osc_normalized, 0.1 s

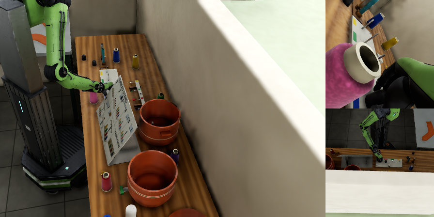R 267 -310 40, 30 -27 -91, 92 33 20, 23, tips 15 27 124, 24 65 125, 5 65 126, -10 43 55. Camera -775 -1329 1316, 62 37 -69, 58 -81 9

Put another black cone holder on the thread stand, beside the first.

[0.000, -0.001, 0.017, 0.000, 0.000, 0.000, 0.49, 0.000, 0.000, 0.000, 0.000, 0.000, 0.000, 0.000, 0.000, 0.000, 0.000, 0.000, 0.000]
